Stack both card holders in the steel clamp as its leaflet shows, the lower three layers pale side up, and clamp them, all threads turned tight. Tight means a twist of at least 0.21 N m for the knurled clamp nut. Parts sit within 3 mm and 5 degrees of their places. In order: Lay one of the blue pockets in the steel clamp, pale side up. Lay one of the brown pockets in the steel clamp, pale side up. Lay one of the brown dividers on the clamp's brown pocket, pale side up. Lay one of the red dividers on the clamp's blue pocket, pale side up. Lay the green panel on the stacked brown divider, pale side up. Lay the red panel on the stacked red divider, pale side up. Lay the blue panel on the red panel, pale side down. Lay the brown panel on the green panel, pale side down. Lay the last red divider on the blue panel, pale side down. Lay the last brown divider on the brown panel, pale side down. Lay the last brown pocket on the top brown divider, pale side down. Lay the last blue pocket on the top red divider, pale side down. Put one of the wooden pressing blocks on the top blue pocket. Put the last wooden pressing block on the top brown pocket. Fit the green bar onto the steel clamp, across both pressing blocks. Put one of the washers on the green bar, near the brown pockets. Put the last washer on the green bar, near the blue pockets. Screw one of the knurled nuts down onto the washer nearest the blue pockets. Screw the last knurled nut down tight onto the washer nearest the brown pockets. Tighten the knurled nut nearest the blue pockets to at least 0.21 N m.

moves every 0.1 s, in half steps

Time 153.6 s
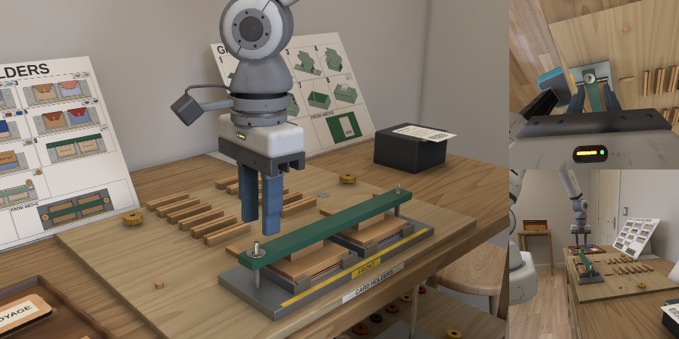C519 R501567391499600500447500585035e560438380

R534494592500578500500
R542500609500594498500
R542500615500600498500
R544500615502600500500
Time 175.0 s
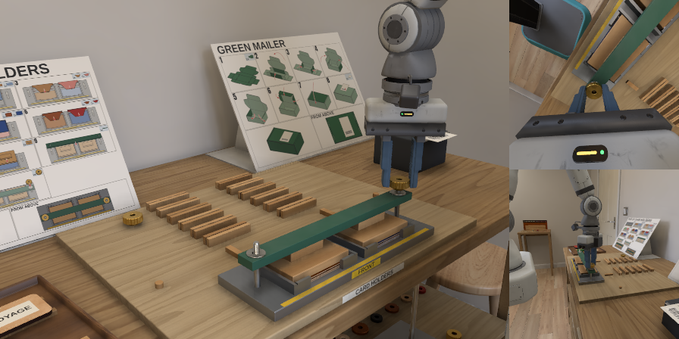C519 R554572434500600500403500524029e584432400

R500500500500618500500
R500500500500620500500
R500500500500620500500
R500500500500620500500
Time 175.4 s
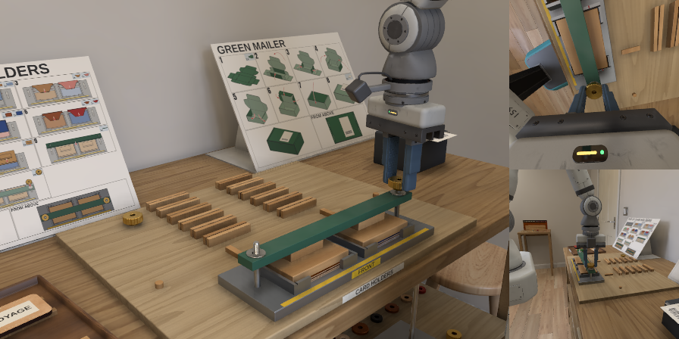C519 R554572434500600500457500590029e584432400

R500500500500618500500
R500500500500618500500
R500500500500620500500
R500500500500620500500
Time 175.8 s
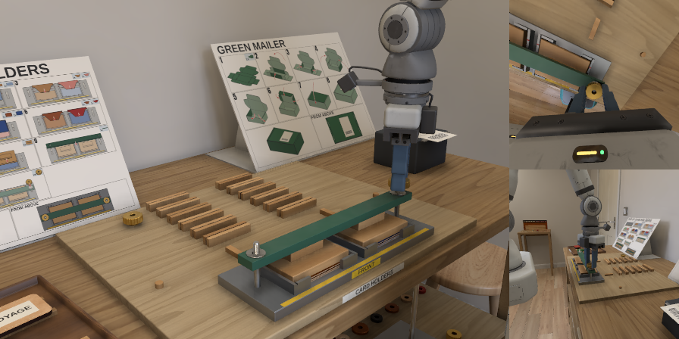C519 R554572433499600500544500590029e584432400

R500500500500620500500
R500500500500618500500
R500500500500618500500
R500500500500620500500
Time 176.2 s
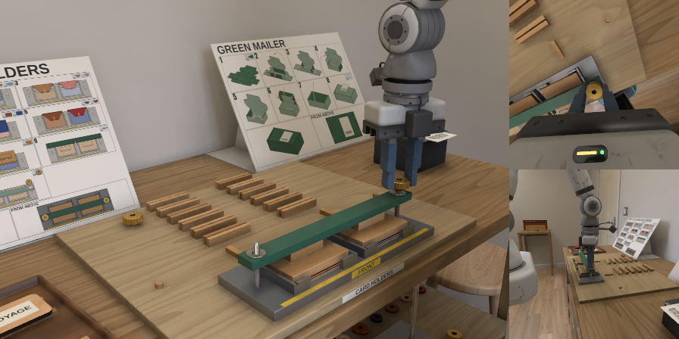C519 R554572433500600500597500523029e584432400

R500500500500620500500
R500500500500618500500
R500500500500618500500
R500500500500620500500
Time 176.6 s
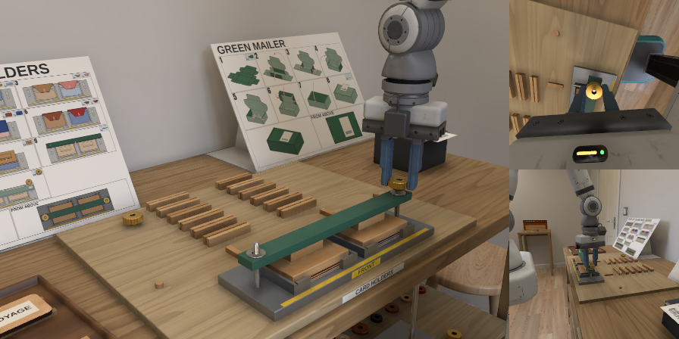C519 R554572433500600500579500439029e584432400

R500500500500620500500
R500500500500620500500
R500500500500620500500
R500500500500620500500
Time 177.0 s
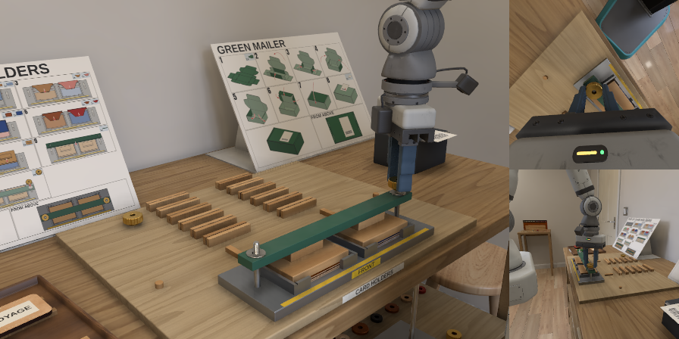C519 R554572434500600500501500400029e584432400

R500500500500618500500
R500500500500610500511
R500500500500570500500
R500500500500518500500
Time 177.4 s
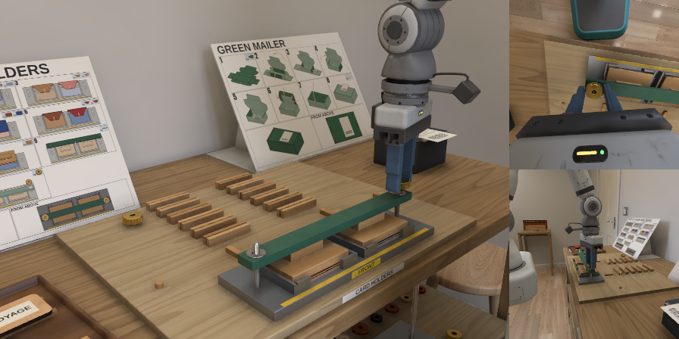C519 R554572434500600500442500419040e584432400

R500500500500454500500
R500500500500404500500
R500500500500384500500
R500498500500380500500
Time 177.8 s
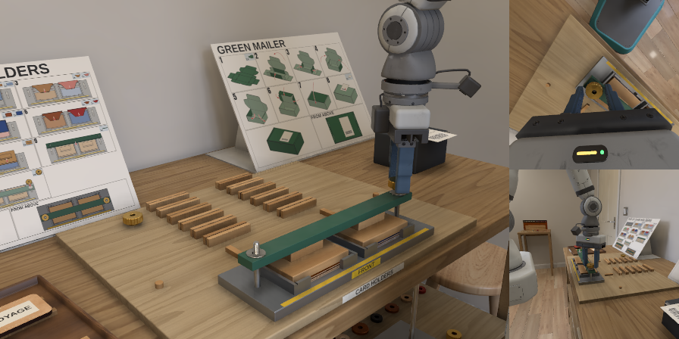C519 R554573434500600500506500400040e584432400

R500498500500380500500
R500500500500380500500
R500500500498380500500
R500500500498380500500
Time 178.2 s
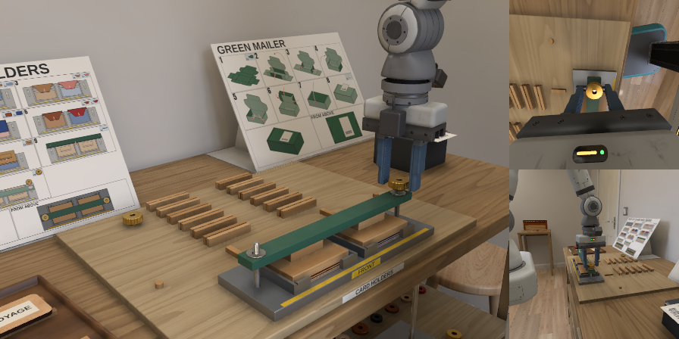C519 R554572434500600500582500443040e584432400

R500500500500380500500
R500500500500380500500
R500500500500380500500
R502500500500380500500
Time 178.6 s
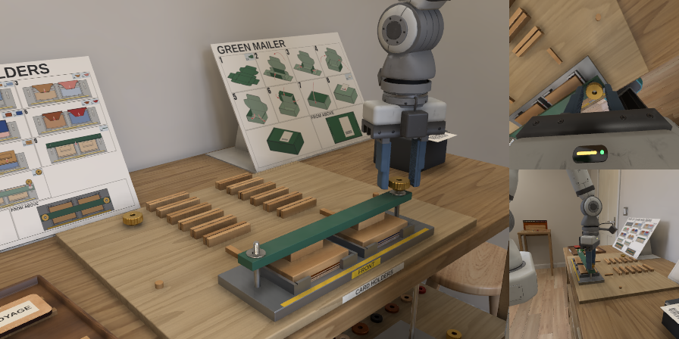C519 R554573434500600500596500529040e584432400

R502500500500380500500
R500498500500382500500
R500500500500382500500
R500500500500380500500
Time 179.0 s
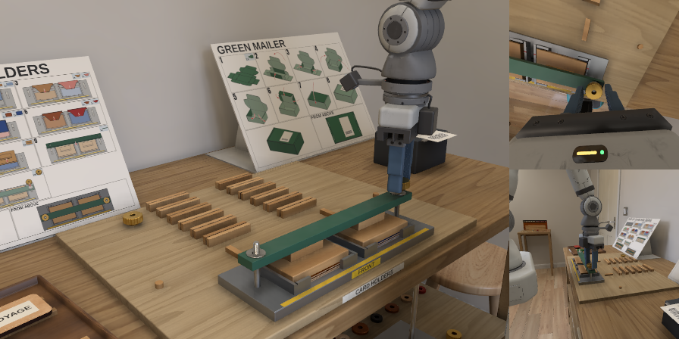C519 R554573434500600500537500593040e584432400

R500500500500380500500
R500500500500380500500
R500500500500380500500
R500500500500380500500
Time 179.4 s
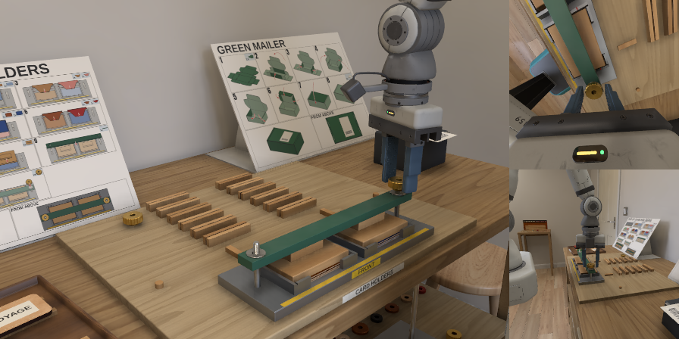C519 R554573434500600500451500587040e584432400

R500498500500380500500
R500498500500380500500
R500500500500380500500
R500500500500380500500
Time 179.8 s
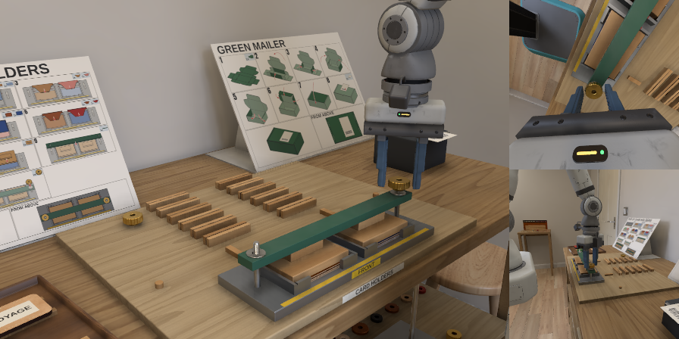C519 R554572434500600500401500515040e584432400

R500500500500380500500
R500500500500390502482
R500500500500432502500
R500500500500476500500
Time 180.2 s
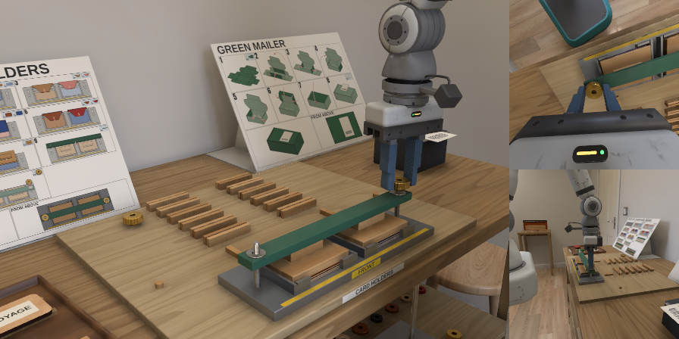C519 R554572434499600500411499453032e584432400

hold
hold
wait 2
R500500498500550500500
R500500498500600500500
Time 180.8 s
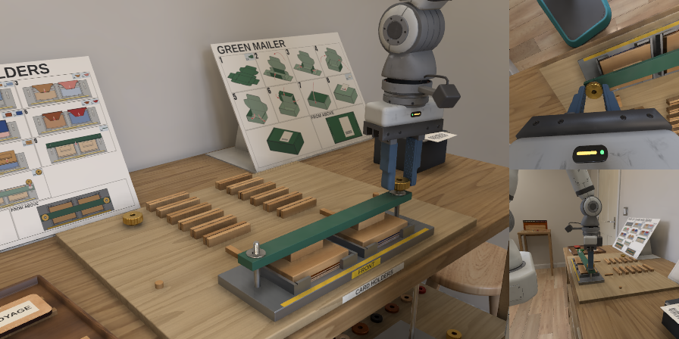C519 R554572434499600500406499466031e584432400

R500500498500618500500
R500500498500620500500
R500500498498622500500
R500500498498622500500
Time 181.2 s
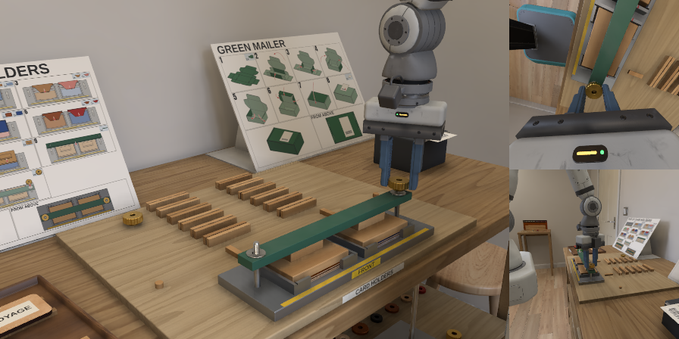C519 R554573434499600500414499552031e584432400

R500500498500620500500
R498500500500620500500
R498500500498622500500
R498500500498622500500
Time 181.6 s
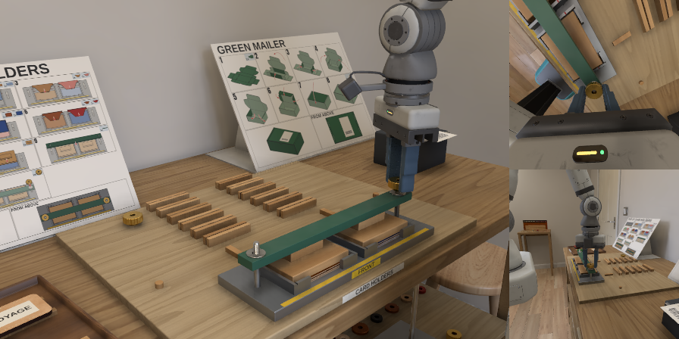C519 R554573434499600500487500599031e584432400

R498500500500620500500
R498500500500620500500
R498500500500620500500
R498500500500620500500
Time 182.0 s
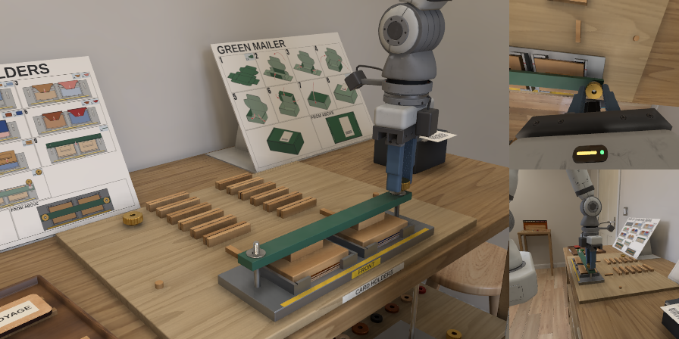C519 R554573433500600500570500572031e584432400

R498500500500620500500
R500500500500620500500
R500500502500620500500
R500500502500620500500
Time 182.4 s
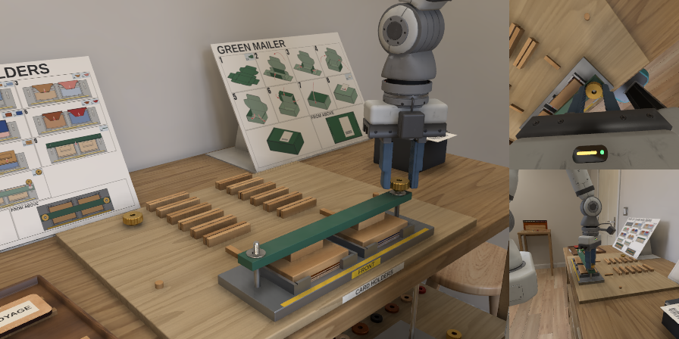C519 R554573433500600500600500490031e584432400

R500500502500620500500
R500500502500620500500
R500500502500620500500
R500500500500620500500
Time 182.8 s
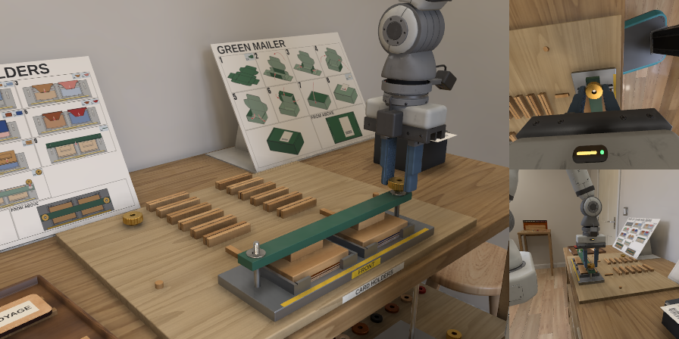C519 R554573433499600500554500416031e584432400

R500500500500620500500
R500500500500620500500
R500500500500620500500
R500500500500612500510
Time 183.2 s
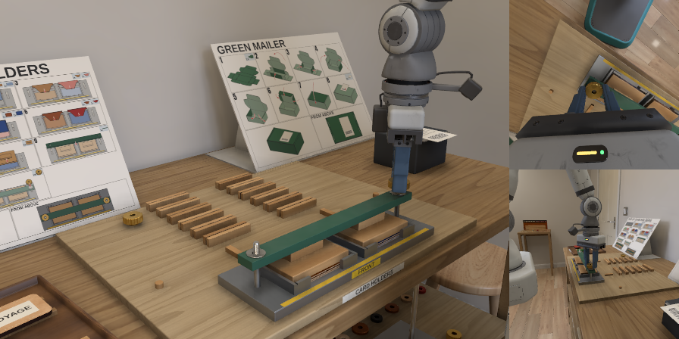C519 R554573434499600500468500405031e584432400

R500500500500570500509
R500500500500516500500
R502500500500454500500
R500500500500404500500
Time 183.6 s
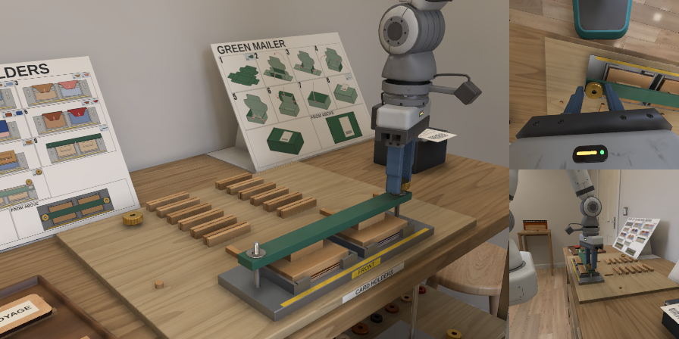C519 R554573434499600500454500411040e584432400

R500498500500384500500
R500498500500380500500
R500500500500380500500
R500500500500380500500
